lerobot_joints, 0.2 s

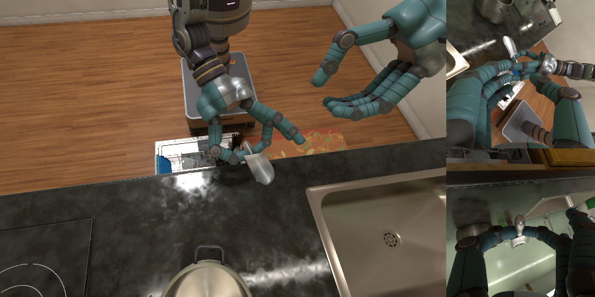R joints -16 67 -27 95 -38 -39 -48, 944 -33 954, 73 39 -56, -27 92 29, 9, tips 0 -23 206, 37 124 232, 0 15 210, -37 124 232. L joints 39 66 54 65 -16 59 53, 885 134 1132, 16 -79 -60, -58 -56 59, 45, tips 0 38 232, 37 -35 234, 0 -36 234, -37 -36 234. Torso joints 219. Camera 1179 -171 1499, -44 9 -89, 15 99 3
{"right_j1.pos": -16.0, "right_j2.pos": 66.6, "right_j3.pos": -27.3, "right_j4.pos": 94.8, "right_j5.pos": -37.5, "right_j6.pos": -39.1, "right_j7.pos": -48.5, "right_grip.pos": 5, "right_thumb_x.pos": 0.0, "right_thumb_y.pos": -22.5, "right_thumb_z.pos": 206.3, "right_index_x.pos": 36.8, "right_index_y.pos": 124.1, "right_index_z.pos": 232.4, "right_middle_x.pos": 0.0, "right_middle_y.pos": 14.9, "right_middle_z.pos": 209.9, "right_ring_x.pos": -36.8, "right_ring_y.pos": 124.5, "right_ring_z.pos": 231.9, "left_j1.pos": 39.1, "left_j2.pos": 66.0, "left_j3.pos": 53.8, "left_j4.pos": 65.3, "left_j5.pos": -16.0, "left_j6.pos": 59.1, "left_j7.pos": 52.6, "left_grip.pos": 22, "left_thumb_x.pos": 0.0, "left_thumb_y.pos": 37.9, "left_thumb_z.pos": 231.5, "left_index_x.pos": 36.8, "left_index_y.pos": -35.2, "left_index_z.pos": 234.3, "left_middle_x.pos": 0.0, "left_middle_y.pos": -35.5, "left_middle_z.pos": 234.2, "left_ring_x.pos": -36.8, "left_ring_y.pos": -35.5, "left_ring_z.pos": 234.2, "t1.pos": 218.6}

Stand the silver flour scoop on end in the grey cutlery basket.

{"right_j1.pos": -11.5, "right_j2.pos": 67.2, "right_j3.pos": -27.1, "right_j4.pos": 94.9, "right_j5.pos": -49.0, "right_j6.pos": -50.8, "right_j7.pos": -52.8, "right_grip.pos": 0, "right_thumb_x.pos": 0.0, "right_thumb_y.pos": -10.1, "right_thumb_z.pos": 199.9, "right_index_x.pos": 36.9, "right_index_y.pos": 124.0, "right_index_z.pos": 232.4, "right_middle_x.pos": 0.0, "right_middle_y.pos": -6.6, "right_middle_z.pos": 196.3, "right_ring_x.pos": -36.9, "right_ring_y.pos": 124.2, "right_ring_z.pos": 232.0, "left_j1.pos": 39.1, "left_j2.pos": 65.9, "left_j3.pos": 53.8, "left_j4.pos": 65.3, "left_j5.pos": -16.0, "left_j6.pos": 59.0, "left_j7.pos": 52.6, "left_grip.pos": 23, "left_thumb_x.pos": 0.0, "left_thumb_y.pos": 38.4, "left_thumb_z.pos": 231.6, "left_index_x.pos": 36.9, "left_index_y.pos": -35.6, "left_index_z.pos": 234.4, "left_middle_x.pos": 0.0, "left_middle_y.pos": -35.5, "left_middle_z.pos": 234.1, "left_ring_x.pos": -36.9, "left_ring_y.pos": -35.5, "left_ring_z.pos": 234.1, "t1.pos": 218.6}
